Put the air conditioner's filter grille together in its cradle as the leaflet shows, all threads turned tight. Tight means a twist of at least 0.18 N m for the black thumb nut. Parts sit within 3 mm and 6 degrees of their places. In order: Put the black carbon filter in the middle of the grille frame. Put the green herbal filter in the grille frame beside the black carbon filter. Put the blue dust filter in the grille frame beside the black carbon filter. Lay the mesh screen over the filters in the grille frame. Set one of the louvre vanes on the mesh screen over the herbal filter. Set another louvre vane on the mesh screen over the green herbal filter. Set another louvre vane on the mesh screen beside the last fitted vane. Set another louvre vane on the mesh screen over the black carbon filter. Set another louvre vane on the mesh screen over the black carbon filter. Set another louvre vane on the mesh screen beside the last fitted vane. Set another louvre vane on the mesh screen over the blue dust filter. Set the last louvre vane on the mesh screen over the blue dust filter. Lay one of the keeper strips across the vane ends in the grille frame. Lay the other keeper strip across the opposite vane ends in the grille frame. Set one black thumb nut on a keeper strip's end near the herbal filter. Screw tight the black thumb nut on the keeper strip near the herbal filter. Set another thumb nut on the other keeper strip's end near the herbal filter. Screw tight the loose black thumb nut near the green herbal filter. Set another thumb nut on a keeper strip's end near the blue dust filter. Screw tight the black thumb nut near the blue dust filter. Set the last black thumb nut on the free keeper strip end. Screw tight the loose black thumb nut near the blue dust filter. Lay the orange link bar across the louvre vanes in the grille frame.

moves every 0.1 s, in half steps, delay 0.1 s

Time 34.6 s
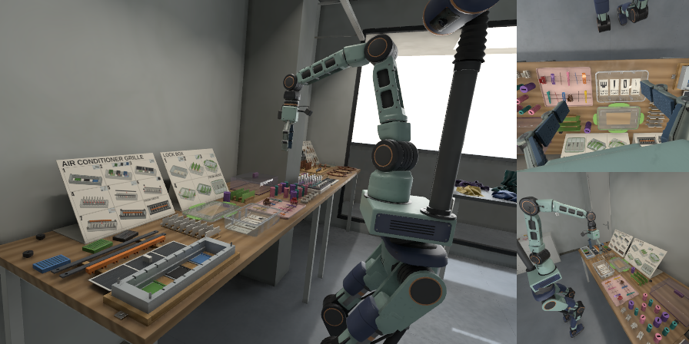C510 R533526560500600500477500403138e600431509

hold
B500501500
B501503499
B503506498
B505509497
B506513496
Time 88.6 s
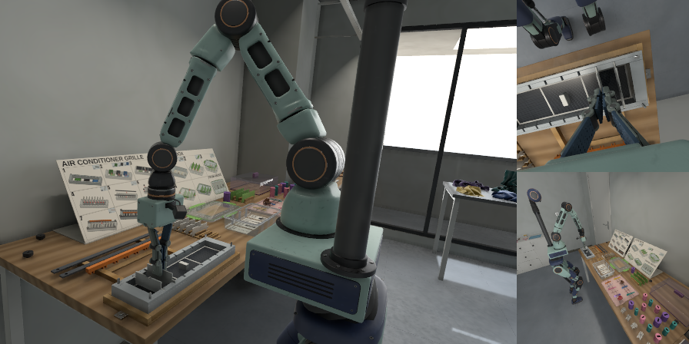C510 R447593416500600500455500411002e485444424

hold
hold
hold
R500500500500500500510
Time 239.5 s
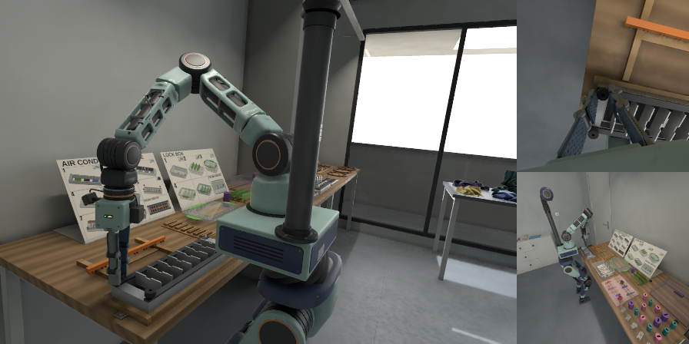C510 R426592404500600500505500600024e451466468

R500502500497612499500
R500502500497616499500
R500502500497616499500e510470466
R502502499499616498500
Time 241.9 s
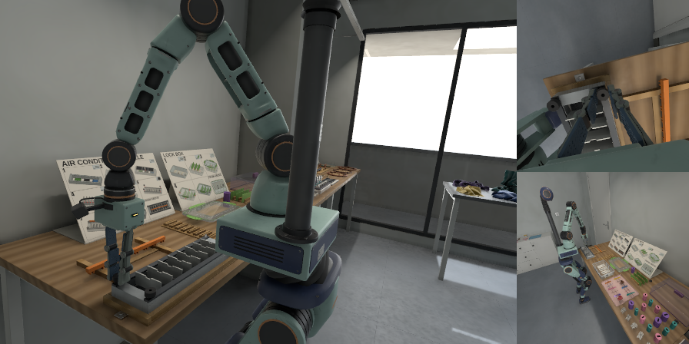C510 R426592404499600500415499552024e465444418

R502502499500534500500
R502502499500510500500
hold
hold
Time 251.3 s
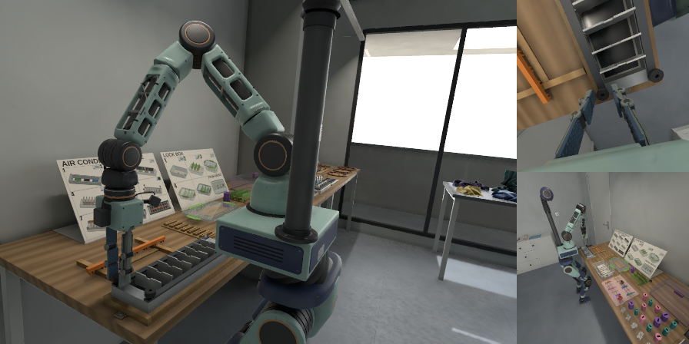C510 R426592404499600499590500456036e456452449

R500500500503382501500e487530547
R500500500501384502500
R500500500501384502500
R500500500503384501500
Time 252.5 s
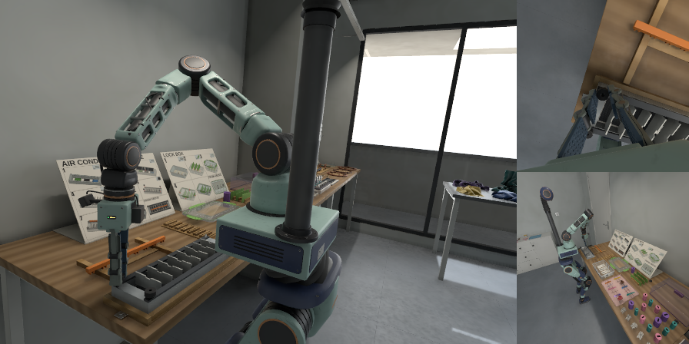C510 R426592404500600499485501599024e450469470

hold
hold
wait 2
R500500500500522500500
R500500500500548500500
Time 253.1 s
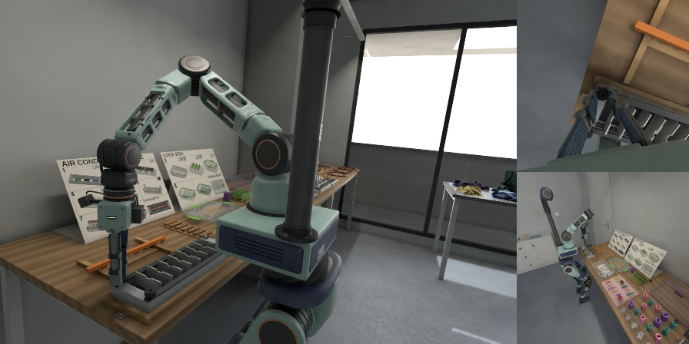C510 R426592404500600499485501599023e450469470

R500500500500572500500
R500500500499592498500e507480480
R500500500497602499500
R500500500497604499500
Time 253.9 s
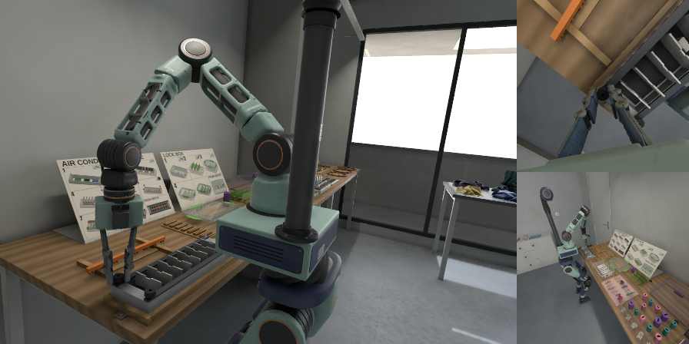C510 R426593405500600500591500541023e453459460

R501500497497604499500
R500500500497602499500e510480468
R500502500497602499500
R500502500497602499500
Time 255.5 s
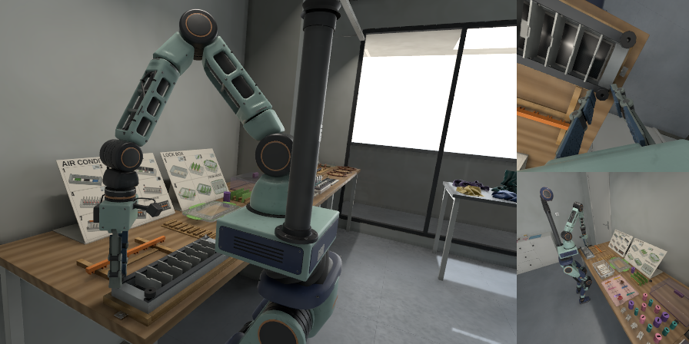C510 R426593404498600499520499402036e458448441

R501490502
R500474500
R500448500
R501426502
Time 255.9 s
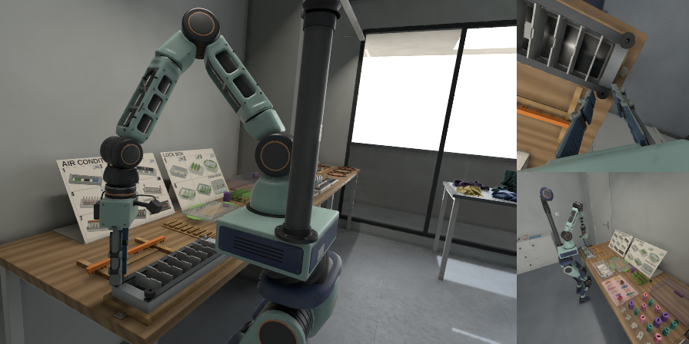C510 R426590404498600499520499402036e460447442

R503412512
R505408528499502498500
R511436563501506497500
R515466593501510497500e566474529
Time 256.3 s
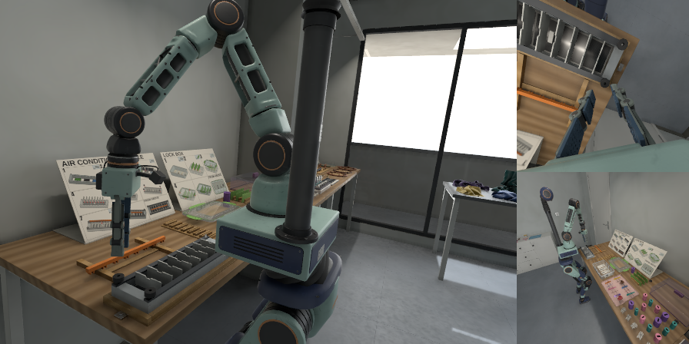C510 R427572407498600499519499402036e475438445

R518488612499512498500e556484531
R520496622500514500500e554486525
R523498623502514499500
R523498623502514499500
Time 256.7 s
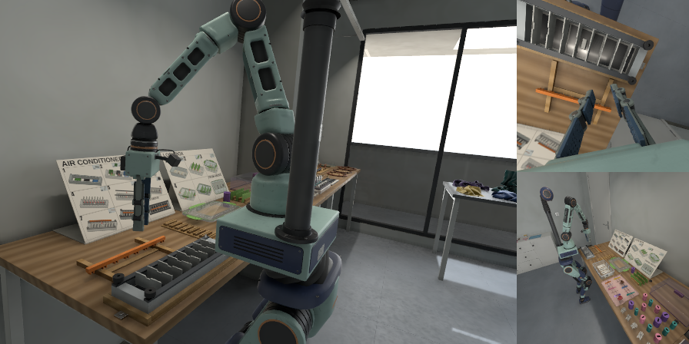C510 R431567430498600498511498401036e489433451

R523498623502514499500
R522498625502512499500
R521496623502512499500
R523496623504514498500
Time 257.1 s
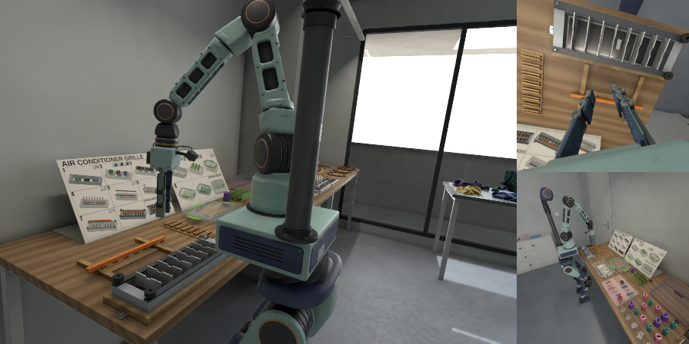C510 R437567456498600498501498400036e497432456

R523498623504514498500e519510540
R522498621502514499500
R522498625502514499500
R521496623504514498500
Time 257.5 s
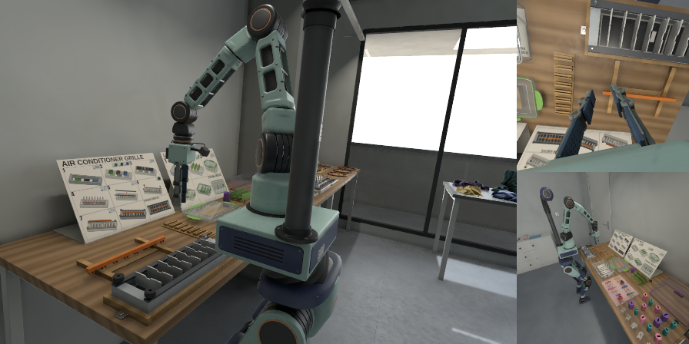C510 R442566483499600498490498401036e502434464

R520498622504512498500
R520498617502512499500
R520498606502512499500e513524547
R516498586502510499500e512522538
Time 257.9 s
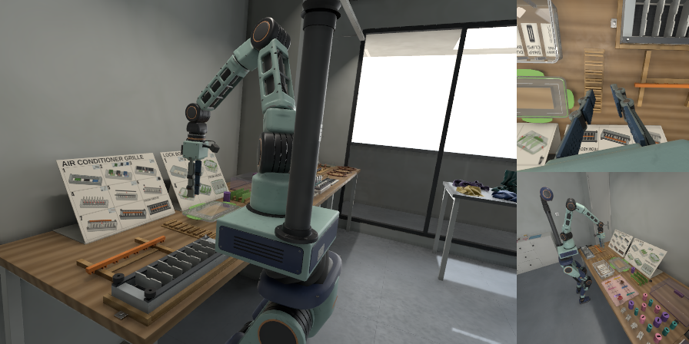C510 R447566509499600499480499402036e505439475

R511498558502506499500
R506500534502504499500
R502500516
hold
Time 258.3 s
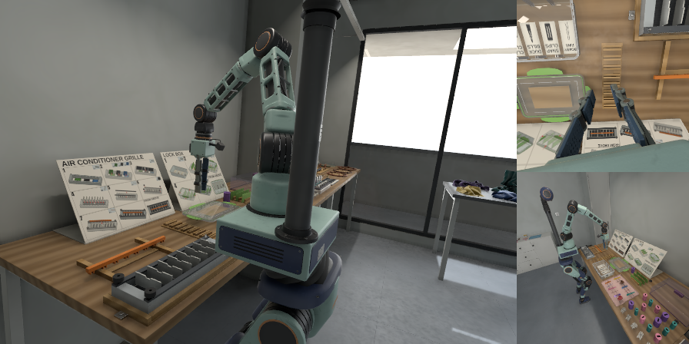C510 R450565523500600499475499403036e507443482

hold
hold
hold
B500498500
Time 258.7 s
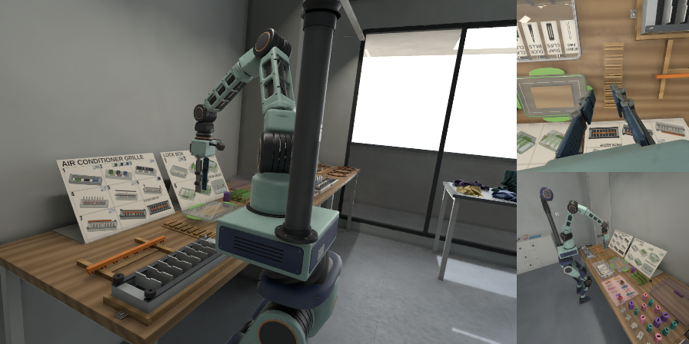C510 R450565524500600499475499403036e506443482

B500495500
B500493500
B500491500
B500488500
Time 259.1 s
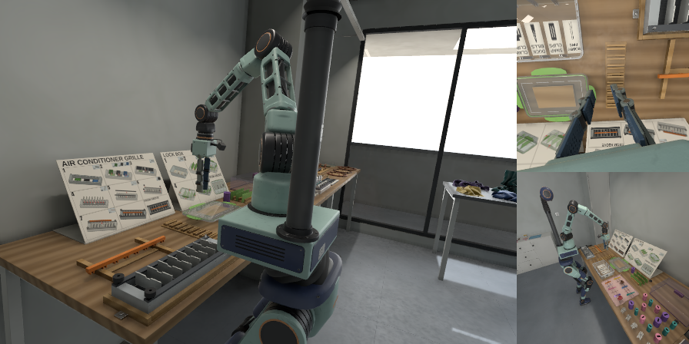C510 R451565526500600500475500403036e507443483

B500486501
B500484501
B500482500
B500480500
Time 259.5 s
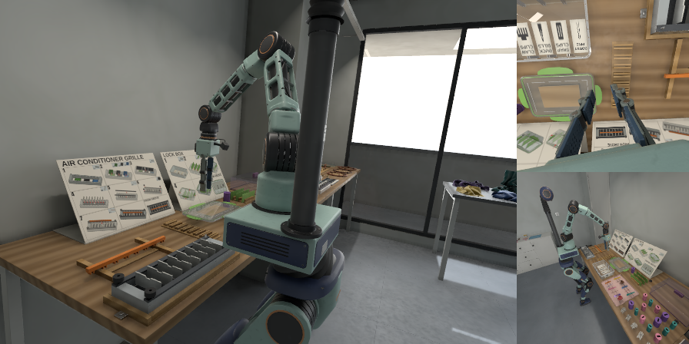C510 R453565531500600500475500403036e510443488

B500477500
B500475501
B500474501
B500472501
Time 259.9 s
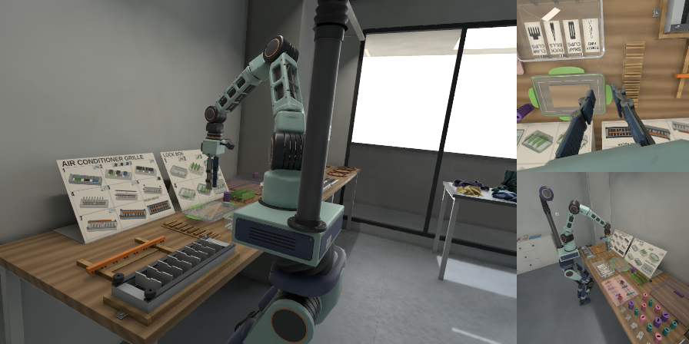C510 R458565540500600499475499403036e514443497

B500470500
B500469500
B500468501
B500466501
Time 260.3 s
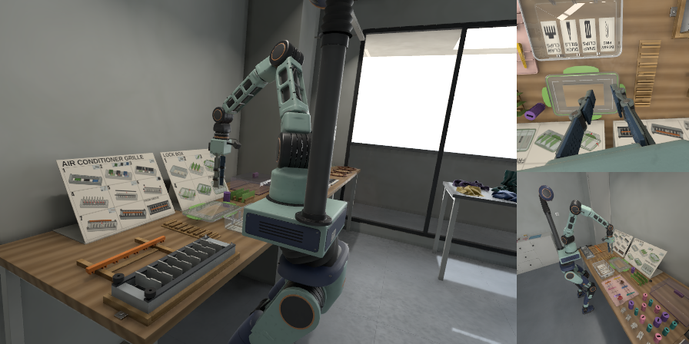C510 R464565552500600500475499403036e520443508

B500464501
B500463501
B500463501
B500462500
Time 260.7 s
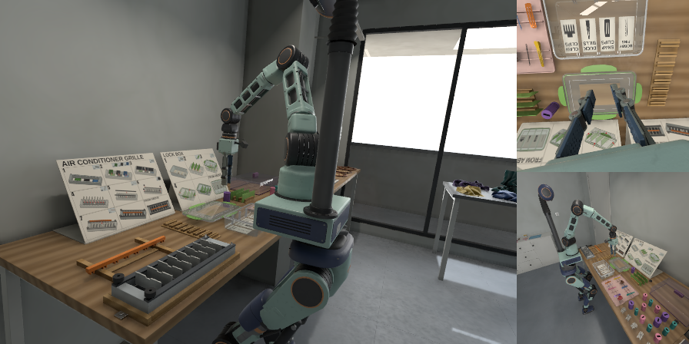C510 R471565566500600499476499403036e527443522

B500461500
B500461501
B500460501
B500460501
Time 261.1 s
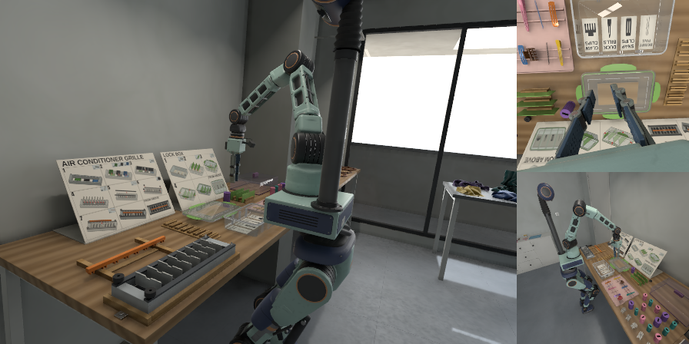C510 R478565581500600499476499403036e534443537

B500460501
B500461501
B500461501
B500460501
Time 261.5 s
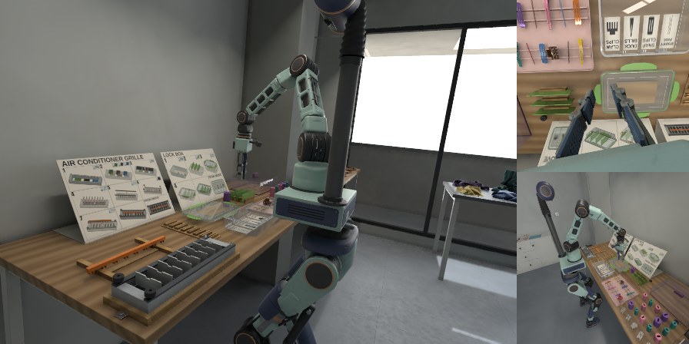C510 R485565596500600499476499403036e542443553

B500460500
B500461500
B500462501
B500463501
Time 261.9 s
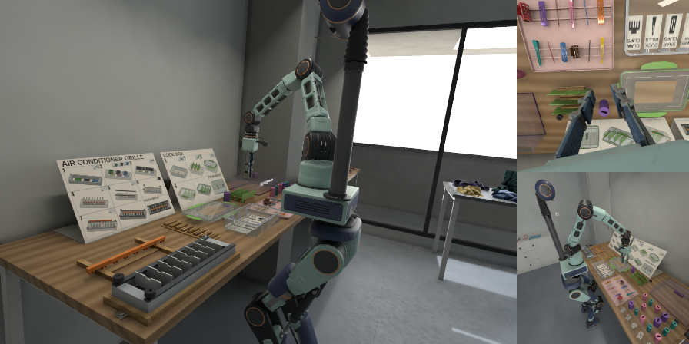C510 R493565611500600500476499403036e549443568

B500465501
B500465501
B500466501
B500467500
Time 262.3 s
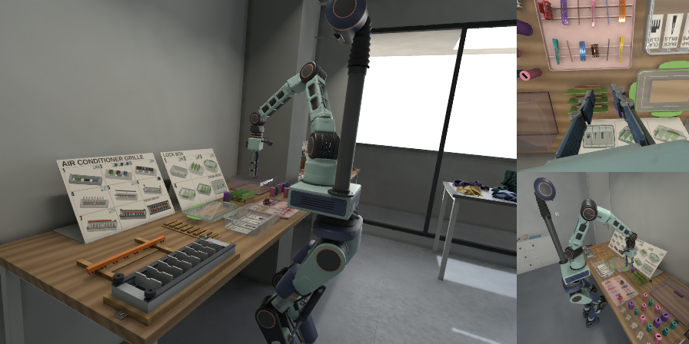C510 R499565625500600499477499403036e556443582

B500469500
B500471501
B500472501
B500474500
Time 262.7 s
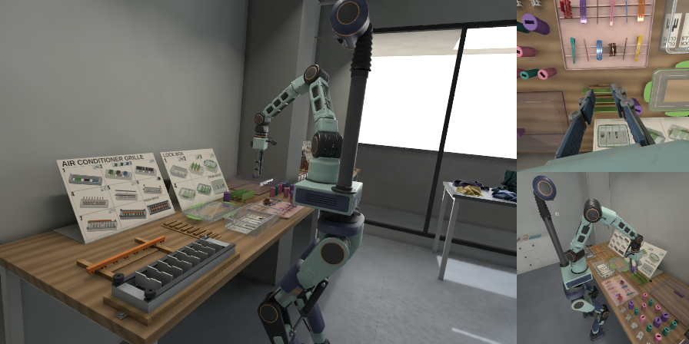C510 R505565637500600499477499403036e562443595

B500476500
B500478501
B500480501
B500482500
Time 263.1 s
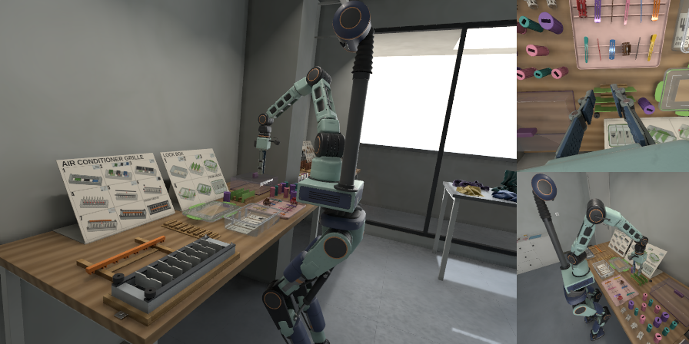C510 R510565646500600499477499403036e567443604

B500484500
B500487500
B500489500
B500491500
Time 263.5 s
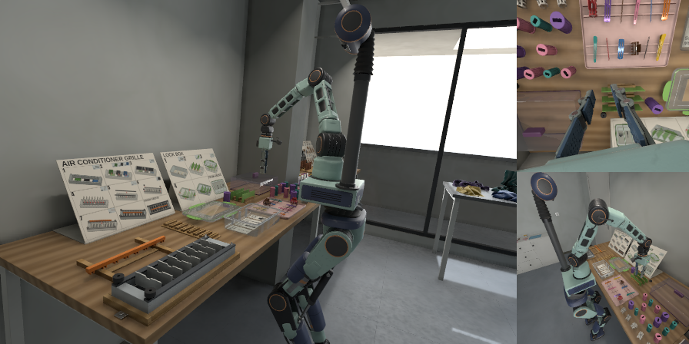C510 R512565652500600499477499403036e570443611

B500493501
B500496501
hold
hold
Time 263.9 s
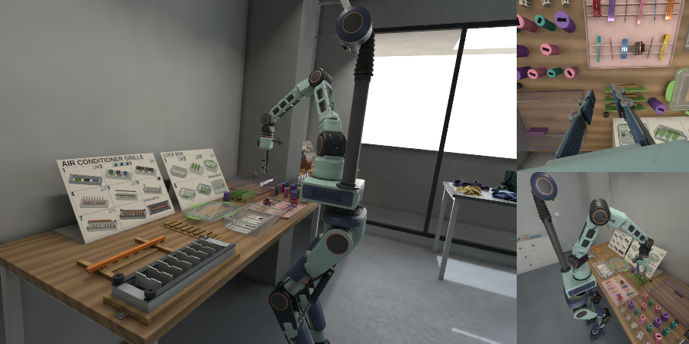C510 R513565654500600499477499403036e571443613

hold
hold
R489506505
R474512511
R450524521
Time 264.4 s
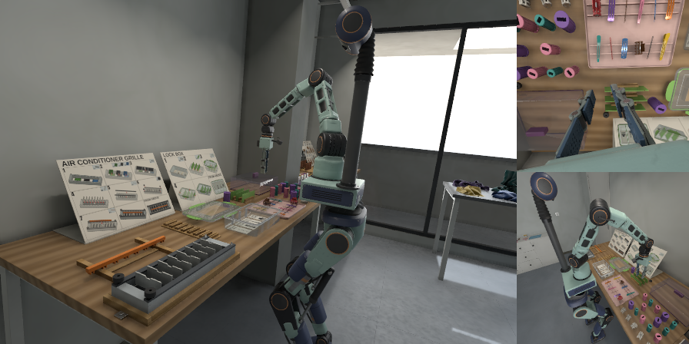C510 R513566655500600500477500403036e570443614

R430534529
R409544538
R397550543
R393556544
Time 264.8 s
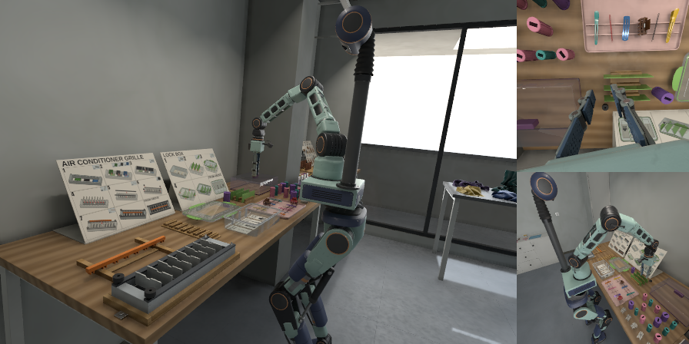C510 R498573661500600499477499403036e560453623

R400562541
R427570528e442580528
R456574518e462566522
R480558508e479540513
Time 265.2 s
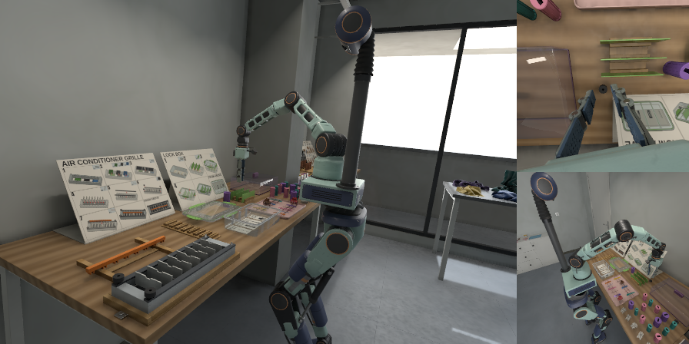C510 R478586669501600499477499403036e544472632

R495536504e492518506
R500518500e499506503
hold
hold
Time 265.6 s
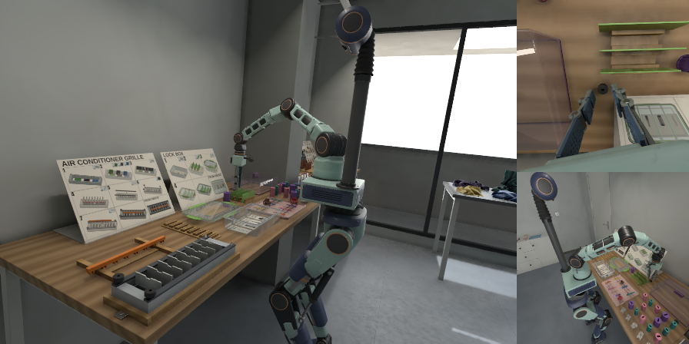C510 R476595671500600499477499403036e541479634

hold
R498506501
R496516502
R496528502500502500500
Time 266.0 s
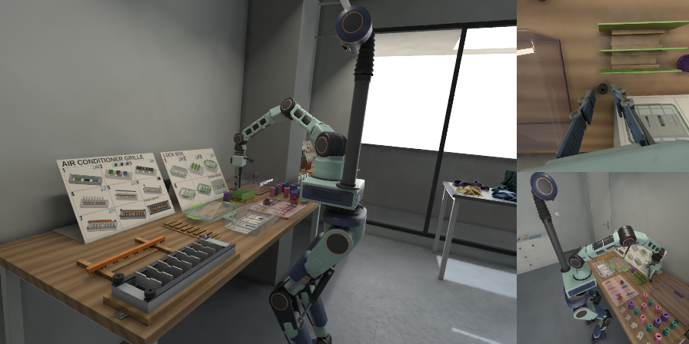C510 R476596671500600500477500403036e541479634

R499534503
R499530503
R500520500
R500510500
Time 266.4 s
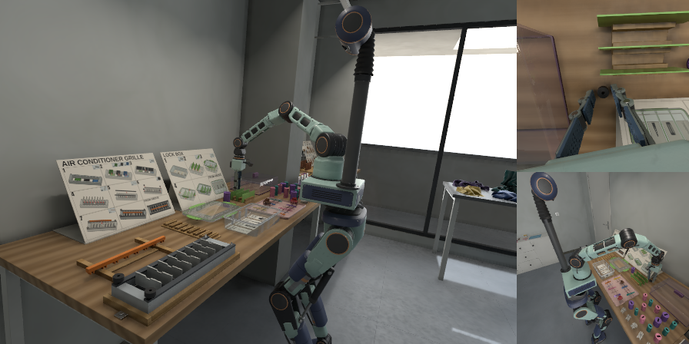C510 R475602671500600499476499403036e539483635

R500506500
hold
hold
R500500500502500499464
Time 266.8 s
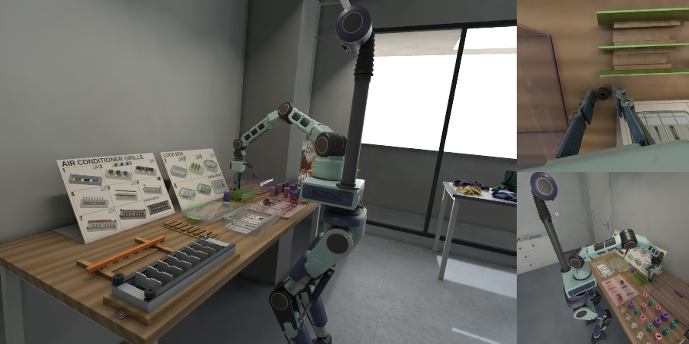C510 R475604671500600500476500403036e538484636

hold
hold
hold
hold
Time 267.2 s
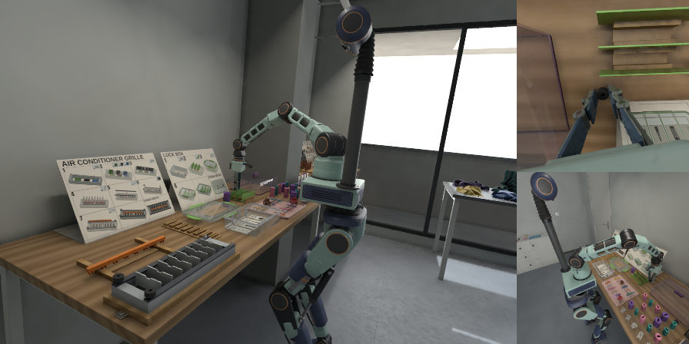C510 R475604671500600500476501403025e538484635

hold
hold
hold
R500488500
R500472500
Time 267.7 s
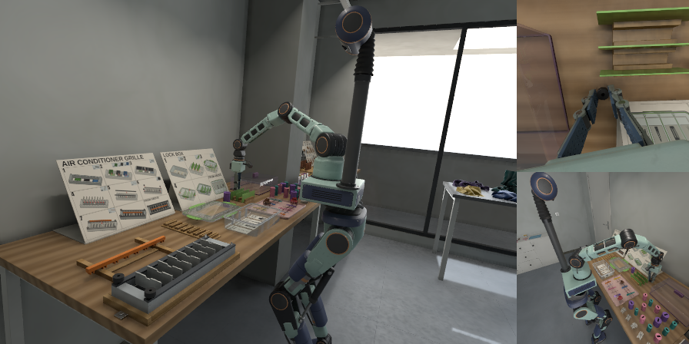C510 R475604671500600500476500403024e538484635

R500444500
R500424496498498501500
R500418478498488501500
R497426456500476500500
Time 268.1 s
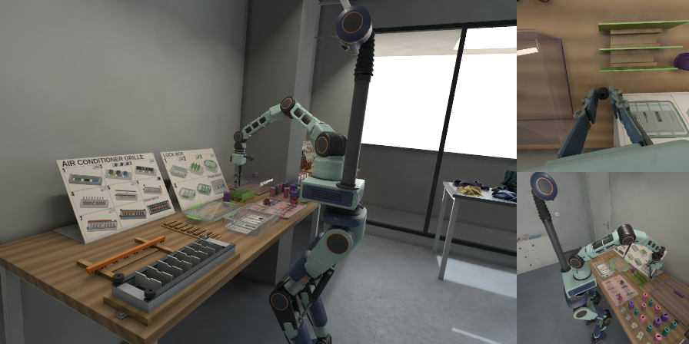C510 R475591670499600500478500402024e541477633

R496454424499458498500e516452476
R494484396499442498500e510464478
R493500384499434498500e505468476
R493500373499430498500e500470474
